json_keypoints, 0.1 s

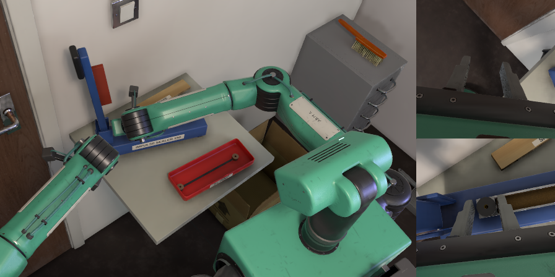R 681 103 94, 58 -15 -80, -24 -97 1, 36. L 511 346 177, 30 29 -91, 69 -72 0, 46. Base. Camera -94 466 1216, 45 -40 -80, -53 -84 12
{"right": {"points": [612.0, 120.2, 191.0, 687.6, 129.6, 94.3, 674.5, 75.6, 94.7]}, "left": {"points": [474.9, 310.5, 286.0, 533.5, 322.1, 176.8, 487.8, 369.4, 177.1]}, "base": [0.0, 0.0, 0.000]}

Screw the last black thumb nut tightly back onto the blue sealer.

{"right": {"points": [610.8, 104.1, 191.0, 682.7, 129.0, 94.1, 681.1, 73.4, 94.6]}, "left": {"points": [474.8, 309.4, 286.3, 533.5, 321.1, 177.2, 487.8, 368.4, 177.5]}, "base": [-0.1, 0.0, 0.000]}
